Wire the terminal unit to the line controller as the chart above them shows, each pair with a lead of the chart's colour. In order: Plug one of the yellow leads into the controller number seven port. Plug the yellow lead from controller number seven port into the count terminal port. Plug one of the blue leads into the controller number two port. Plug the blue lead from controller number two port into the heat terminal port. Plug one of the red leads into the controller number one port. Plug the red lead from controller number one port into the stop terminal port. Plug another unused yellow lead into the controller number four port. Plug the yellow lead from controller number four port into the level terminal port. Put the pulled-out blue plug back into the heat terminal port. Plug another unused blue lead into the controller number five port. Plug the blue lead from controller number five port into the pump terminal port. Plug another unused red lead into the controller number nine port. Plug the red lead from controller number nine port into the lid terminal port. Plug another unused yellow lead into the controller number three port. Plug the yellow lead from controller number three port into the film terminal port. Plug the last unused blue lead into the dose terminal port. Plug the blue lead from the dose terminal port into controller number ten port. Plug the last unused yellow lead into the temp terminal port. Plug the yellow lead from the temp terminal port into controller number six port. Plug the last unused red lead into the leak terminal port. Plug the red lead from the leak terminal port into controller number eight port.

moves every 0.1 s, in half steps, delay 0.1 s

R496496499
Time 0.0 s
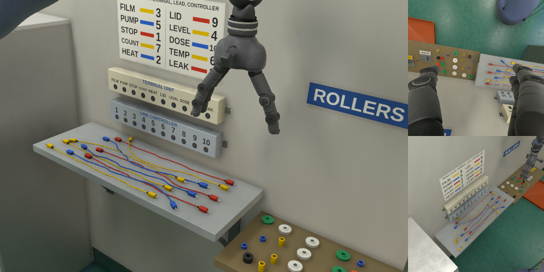C526 R521585451499600499413500549152t500408677i515590678m485590678e506468347

R498496500
B500501499
R500498500 B500502499
R500498502 B499503498
R501496504 B499504498
R503496505500498500500 B499505497
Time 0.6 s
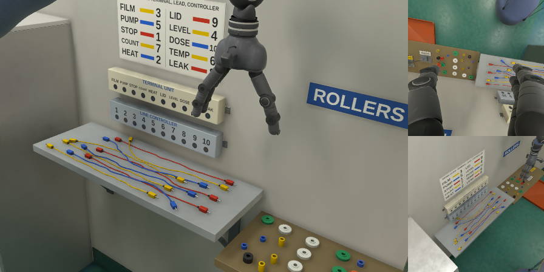C526 R521585452499600499413500549152t500408677i515590678m485590678e505468348

R503496505 B499506497
R505496505500498498500 B499507496
R507496507500498498500 B498508496
R507496507500498500500 B498508495
R509496507500498500500 B498509494
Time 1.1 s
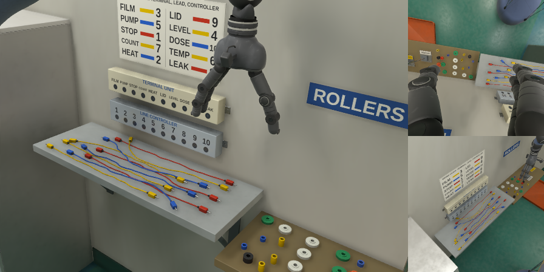C526 R521585452499600499413500549152t500408677i515590678m485590678e501467349

R511498510500498500500 B498510494
R510498512500496500500 B498511494
R512496512 B498512493
R515496510500498498500 B498513493
R513496510500496498500 B497513493
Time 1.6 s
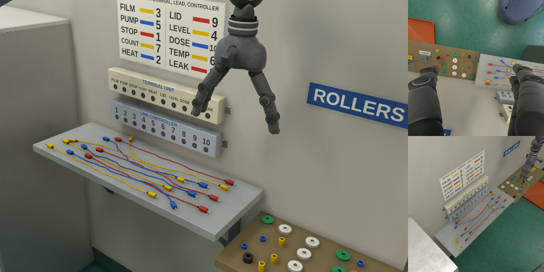C526 R521585452499600499413500549152t500408677i515590678m485590678e494466351

R514496512 B497513492
R516496513500498500500 B497514491
R516498513500496500500 B497515491
R516496515 B497516491
R516496515502496498500 B498516491
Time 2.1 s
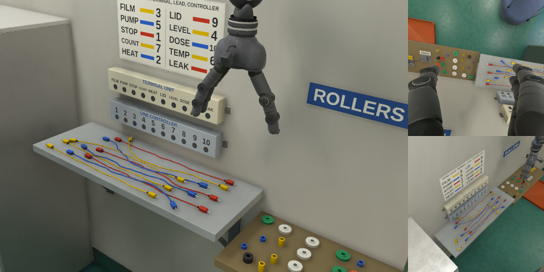C526 R521585452499600499413500549152t500408677i515590678m485590678e486465353

R518496515502496498500 B497516491
R520498513500496500500 B497516491
R518498513500496500500 B497517490
R520496515500496500500 B497517490
R520496517500496498500 B497517490
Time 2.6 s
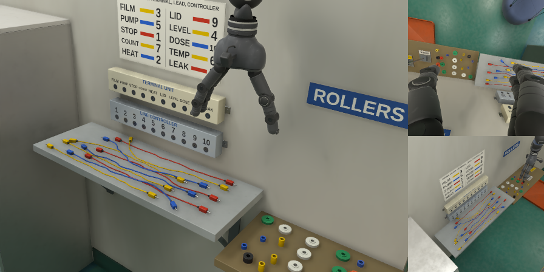C526 R521586452499600499413499549152t500408677i515590678m485590678e477465356

R520496517500496498500 B497517490
R518496515500496500500 B496517490
R518496515500496500500 B496517491
R518496515500496498500 B497517491
R520496515500496498500 B497517490
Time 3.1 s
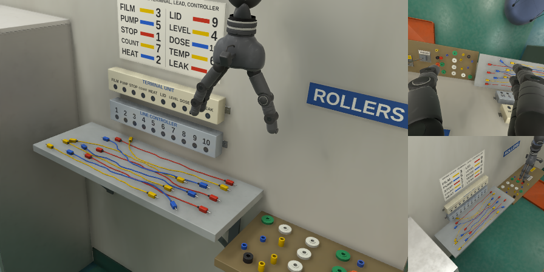C526 R520585452499600499413500549152t500408677i515590678m485590678e468464361

R520496515 B497516490
R518496515500496500500 B497516490
R516498515500496500500 B497516491
R518498515500496498500 B497516491
R516496515500496498500 B497515491
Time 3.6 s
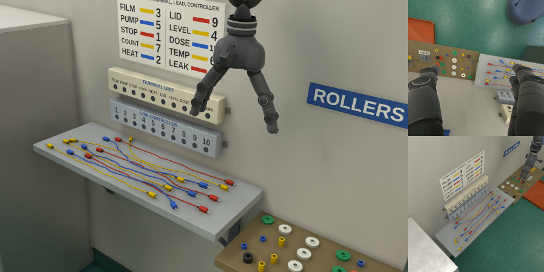C526 R520586453499600499413500549152t500408677i515590678m485590678e459464366

R516496513 B497515491
R514496512500496500500 B497514492
R514496512 B497514492
R514496512500498498500 B498513493
R513496510500498498500 B498512493
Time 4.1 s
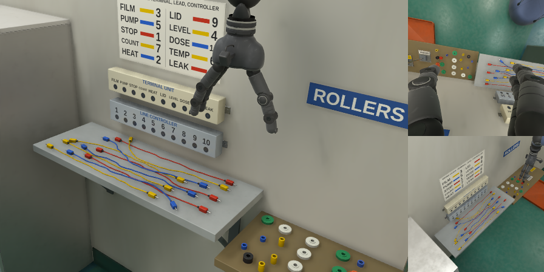C526 R520585453499600499413500549152t500408677i515590678m485590678e452464370

R512496512500496500500 B498512493
R511498510 B498511494
R509496509500498498500 B498510494
R509496507500498498500 B498509494
R507496507 B498509495
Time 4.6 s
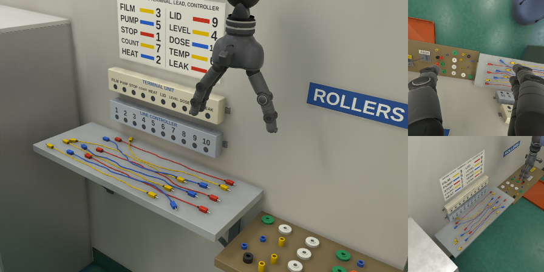C526 R520585453499600499413500549152t500408677i515590678m485590678e447464374

R507496507500498500500 B498508496
R505496507 B499507496
R503496507 B499506497
R503498505500498500500 B499505497
R502496502 B499503498
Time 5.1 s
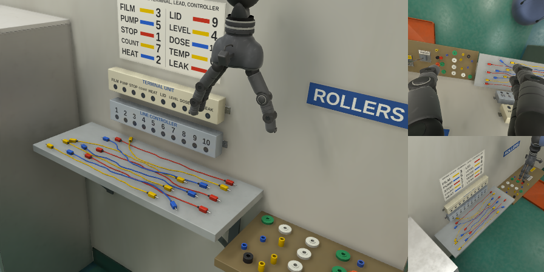C526 R520586453499600499413500549152t500408677i515590678m485590678e444465377

R500496500 B499503498
R500496502
hold
R496496501
hold
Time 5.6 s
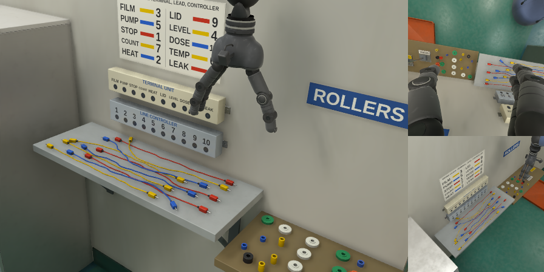C526 R520585453499600499413500549152t500408677i515590678m485590678e443465377

hold
hold
hold
hold
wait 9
R498496498
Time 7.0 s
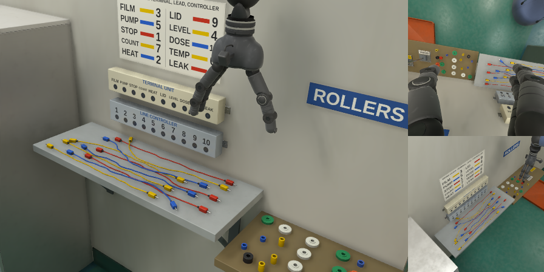C526 R520585453499600499413500549152t500408677i515590678m485590678e443465377

R499494496
R499492496502498498500
R499492494502496498500
R502492490502496498500
R502490490502496498500
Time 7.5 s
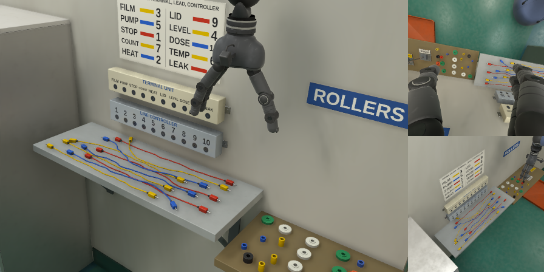C526 R521585451500600500412500547152t500408677i515590678m485590678e442465375

R502488490504496499500
R504486488504496499500
R504488486505496497500
R504488484505494497500e506514477
R505486483505494497500e506514475
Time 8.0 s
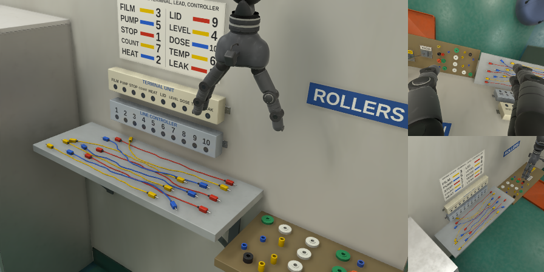C526 R522582448502600504410500543152t500408677i515590678m485590678e442465368

R507484483505492497500e504512474
R507486483507492497500
R505486481507492495500
R505484479507492495500
R505484479507490495500
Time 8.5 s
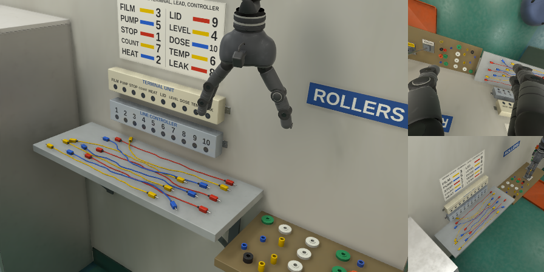C526 R525579443505599510407500536152t500408677i515590678m485590678e441466358

R508486477507490495500e504518464
R508484477507490495500e504522458
R508486477507490493500
R508484477509488493500
R506486477509488493500
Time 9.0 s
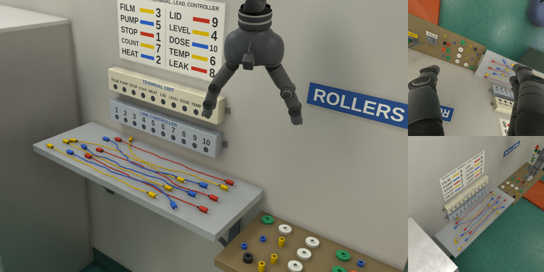C526 R528576437508598518404503526152t500408677i515590678m485590678e440469346

R506484477509488491500e499526453
R506486477509488491500e501530452
R508488477509486491500e501532452
R507488479510486489500e499532453
R505490479510486489500e497534451
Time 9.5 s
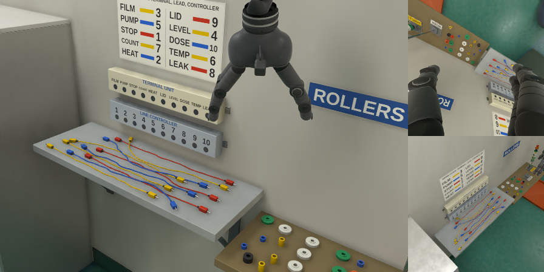C526 R531574431513595529401510513152t500408677i515590678m485590678e438475332

R503488478510486489500e498538449
R503490478510488489500e497540451
R503494480510488489500e497544451
R505494481510490489500e497546451
R503498478509492491500
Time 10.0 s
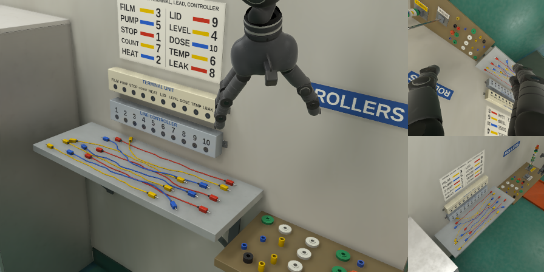C526 R533572426518590539402518504152t500408677i515590678m485590678e436485317

R502504476509494491500
R501506478509496493500
R500512476509498495500
R498518475509502497500
R496524475508506499500
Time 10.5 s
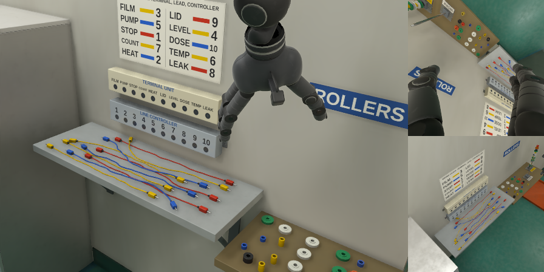C526 R535576420521586547403523503152t500408677i515590678m485590678e434498304

R496528475508508503500e497550469
R494534475507510507500e498544475
R492538476507514509500e498548475
R489544478507516509500e499552478
R489550480506516511500e501556480
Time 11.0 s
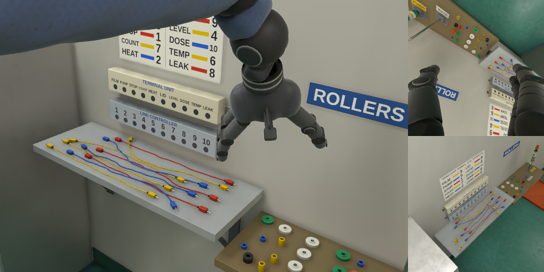C526 R534586413522584550402516515152t500408677i515590678m485590678e432512296

R486552484506516513500e502554484
R484554487506518513500e502554486
R481554493504518515500e504556488
R478554499506516515500
R477556505506516515500
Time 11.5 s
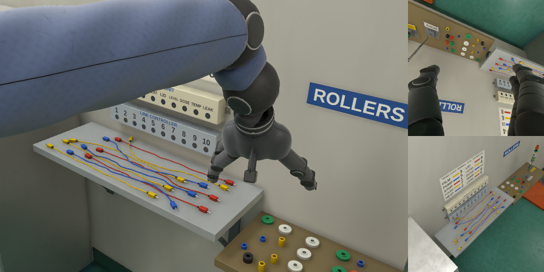C526 R529604411518583552405500533152t500408677i515590678m485590678e432526292

R476556510504514515500e508556499
R473556516504514515500e510566502
R470558522503514517500e513572506
R469554530505512517500e515566508
R468554536504512515500
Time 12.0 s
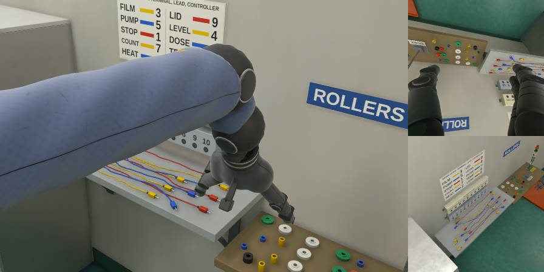C526 R523618416513584553411486543152t500408677i515590678m485590678e435540293

R468550540504512515500
R465548545504510515500e515562519
R464546549504510515500e520558525
R461544557504510515500e518556527
R458542560502508514500e519554531
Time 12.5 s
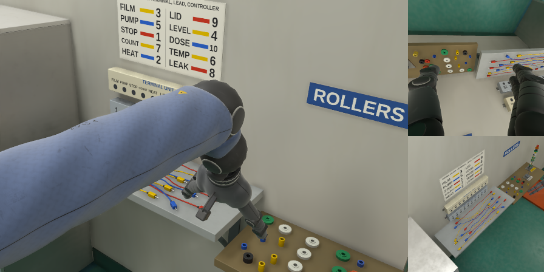C526 R514632429507583555419473551152t500408677i515590678m485590678e438555298

R460536563502506514500e521550536
R459532567502506514500e522548540
R457532568500506512500e524540542
R455528570500506512500e524540544
R453522572500504512500e523538546
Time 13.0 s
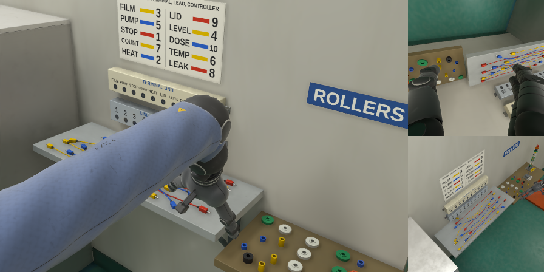C526 R503642447500583555426463556152t500408677i515590678m485590678e444567308

R453520572498504512500e525534550
R452516574498504510500e526530555
R450514575498502510500e524528554
R450512575497502508500e526520557
R450508573497502508500e525516559
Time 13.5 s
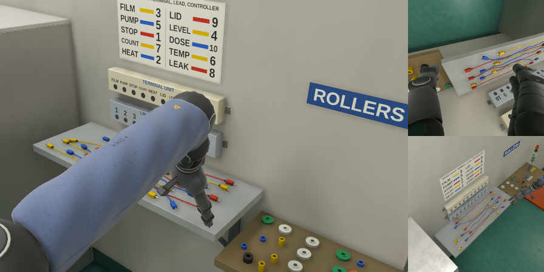C526 R489648469493584553432457559152t500408677i515590678m485590678e451574323

R450502573497502508500e525514561
R451500571497502506500e523510558
R449498571495502503500e523506560
R449496569495500503500e523502562
R451494567495500503500e523496562
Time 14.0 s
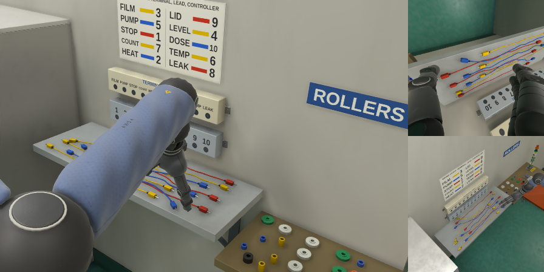C526 R478648487490586550435456562152t500408677i515590678m485590678e458576339

R452492563495500503500e521496562
R452488559494500501500e519492560
R453488555494500501500e519486562
R454488552494500501500e517482557
R456488546494502499500e514482551
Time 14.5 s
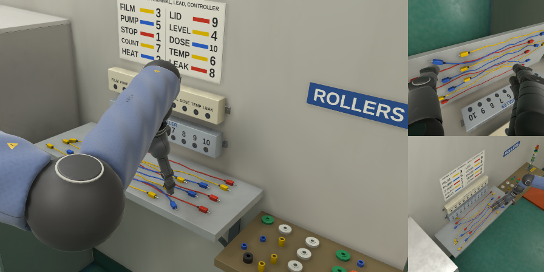C526 R465647502488588546436458564152t500408677i515590678m485590678e463572356

R458486538494502497500e513478547
R459486532494500499500e513470547
R463486527494500499500e512468542
R464488521492500499500e510468540
R465490515492500499500e509466536
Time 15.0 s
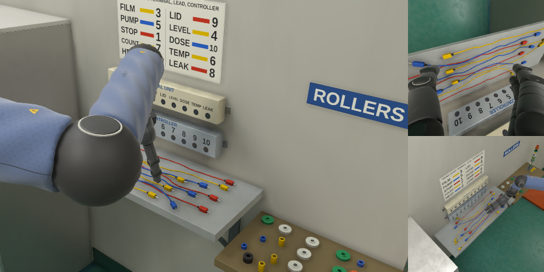C526 R456644511490591540436463567152t500408677i515590678m485590678e467564368

R470490510492500497500e507464531
R473490504492502497500e506466527
R474490500492502499500e505466521
R476492498492502499500e503468517
R478492497492502499500e503466519
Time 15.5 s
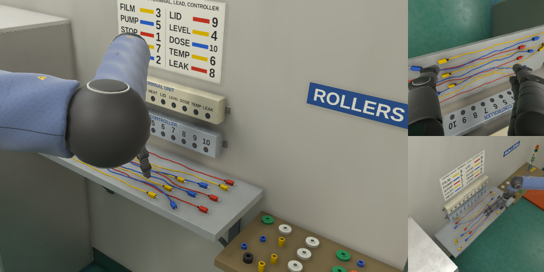C526 R449643511493594534436469571152t500408677i515590678m485590678e468554375

R481492493492502497500
R483494489492502497500
R485492490492502497500e502456514
R488494488492504497500e500440514
R488490488492504497500e500452514
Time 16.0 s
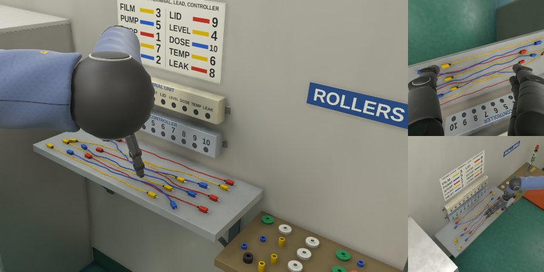C526 R446642509496596528437476574152t500408677i515590678m485590678e469544380

R488494486492504499500e501466508
R492494485492504497500e498466512
R494492485492504497500e498464510
R495494483492504497500e499474506
R496490485494504497500e497468508
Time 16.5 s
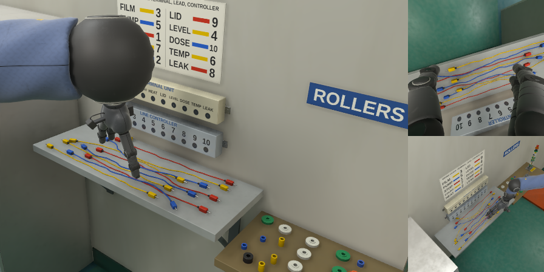C526 R445640504500598522440483578152t500408677i515590678m485590678e468534382

R497494483494504497500e497472504
R497492483494504497500e497474504
R498490484495504495500e497472506
R499494482493504495500e497474508
R500492484494504497500e495472507
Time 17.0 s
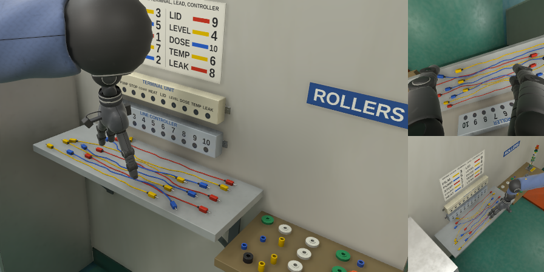C526 R445639499504598517443488581152t500408677i515590678m485590678e467526384

R500492484494504497500e495474505
R501492482494504497500e495476503
R500494484494504497500e498480502
R500494486496504497500e498484500
R502492486496504497500e496482501
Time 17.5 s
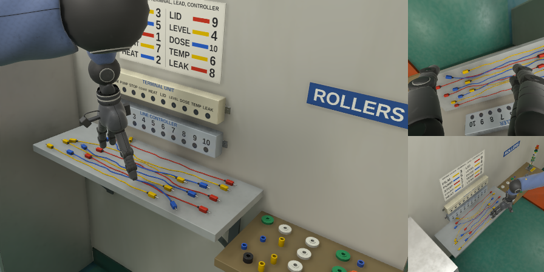C526 R446638495507599513446493584152t500408677i515590678m485590678e466519385

R502492486496504497500e496482501
R500492486497504495500e495482503
R500492486497502495500e498488498
R500494486496502497500e498492498
R502494490e496488499
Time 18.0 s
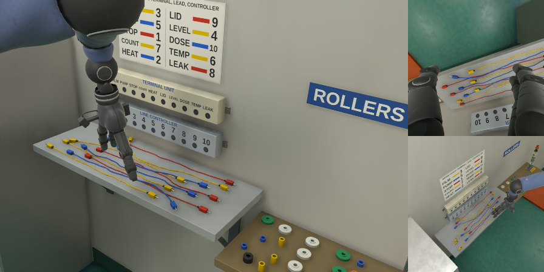C526 R447637491510599510448497585152t500408677i515590678m485590678e465514385

R501494492498504498500e498492500
R500494490496504497500e497492504
R499494492e498492502
R499494494e498496498
R501494496498502498500e500498498
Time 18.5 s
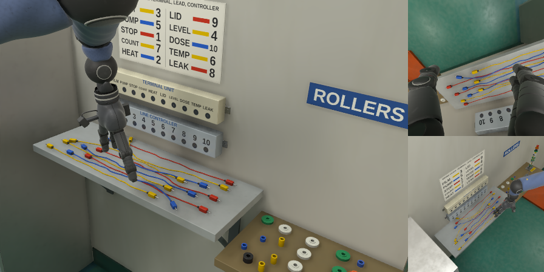C526 R448636489511599508450499586152t500408677i515590678m485590678e464510386

R499498496
R498498498
R498496498
hold
hold
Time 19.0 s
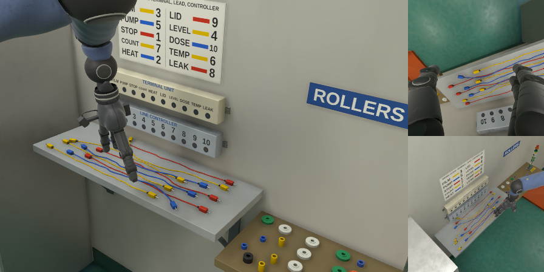C526 R449636488512599507450500587152t500408677i515590678m485590678e464510386

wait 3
R494494501
hold
hold
R496498499
hold
R498500500t500504500i500496500m500496500
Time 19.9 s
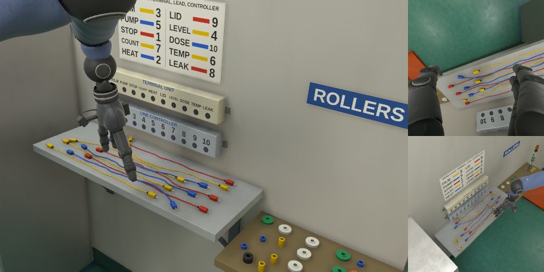C526 R448636488512599507450500587152t500408677i515590678m485590678e464510386

R506514503500504500500t500512500i500488500m500488500
R513532506500510500500i500489500m500489500e504516513
R515542508502520500500t500510499i500490499m500490499
R515540508502528500500t500507499i500490499m500490499
R514536504504534501500t500506500i500489500m500489500
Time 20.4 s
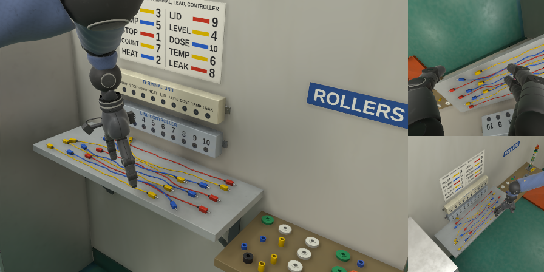C526 R452645490512599506463499593128t500424676i515574678m485574678e465514390

R512528504504536501500t500506500i500488500m500488500
R510526504504536501500t500507500i500488500m500488500
R509524505504534501500t500508500i500488500m500488500e502518512
R509526505502534500500t500508500i500488500m500488500e504522513
R511524508502534498500t500508500i500488500m500488500e503522517
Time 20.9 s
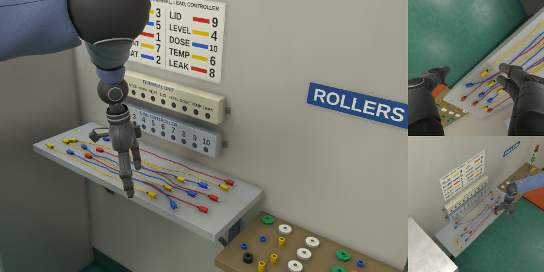C526 R456653491513599504495497600098t500434677i515555678m485555678e466520393

R511526508504534499500t500509500i500488495m500488495
R511526508504536499500t500509500i500488490m500488490
R511524508502536500500t500510500i500486483m500486483
R509522509502534500500t500509500i500489487m500489487
R511522510502534498500t500512493i500490493m500490493
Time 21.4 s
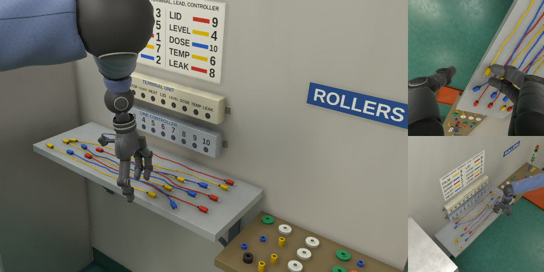C526 R460661493515599501531494595060t500450676i515532661m485532661e467526397

R512520514505534497500t500512487i500490498m500490498e501522520
R515522523504534499500t500512484i500494500m500494500e500522528
R518522529502532498500t500511489i500495500m500495500e498524536
R521524532500524498500t500509494i500496500m500496500e496522542
R519522531500514498500t500507498
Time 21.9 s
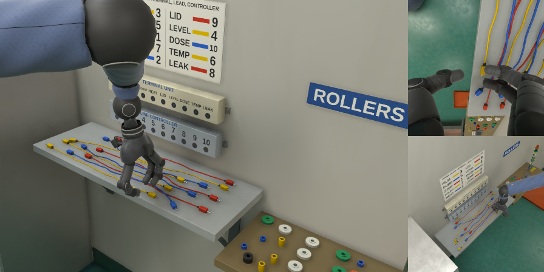C526 R464668499516599499555492583033t500468659i515524660m485524660e466531406

R511510520t500505500
Rt500505500
Ri500499499m500499499
Rt500505498i500496498m500496498
R498498500t500505500i500497500m500497500
